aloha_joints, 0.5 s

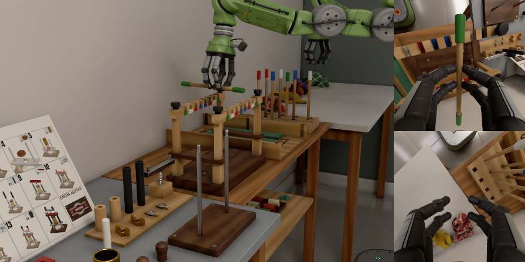R joints 21 -6 79 42 120 151 42, 504 -348 1037, 1 3 -100, 56 83 4, 33, tips 18 -25 147, 18 25 147, -18 24 146, -18 -25 147. L joints 27 24 59 24 126 124 4, 574 497 1055, 3 21 -98, 23 95 22, 6, tips 19 11 146, 18 -12 146, -18 -11 146, -18 11 146. Torso joints 795. Base. Camera -85 1771 1301, 48 -84 -26, -87 -49 -2
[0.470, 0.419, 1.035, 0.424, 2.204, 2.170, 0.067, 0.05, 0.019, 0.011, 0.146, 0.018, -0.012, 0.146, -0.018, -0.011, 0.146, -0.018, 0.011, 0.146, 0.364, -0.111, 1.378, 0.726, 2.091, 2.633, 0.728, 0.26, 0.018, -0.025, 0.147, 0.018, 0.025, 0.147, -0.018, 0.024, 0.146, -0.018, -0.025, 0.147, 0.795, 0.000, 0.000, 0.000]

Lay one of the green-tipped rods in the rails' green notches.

[0.678, 0.881, 0.559, 0.274, 2.405, 2.110, 0.149, 0.00, 0.019, -0.001, 0.141, 0.018, 0.007, 0.138, -0.018, 0.006, 0.139, -0.018, -0.006, 0.138, 0.365, -0.110, 1.396, 0.711, 2.080, 2.646, 0.717, 0.26, 0.018, -0.025, 0.146, 0.018, 0.025, 0.147, -0.018, 0.023, 0.147, -0.018, -0.024, 0.147, 0.790, 0.000, 0.000, 0.000]
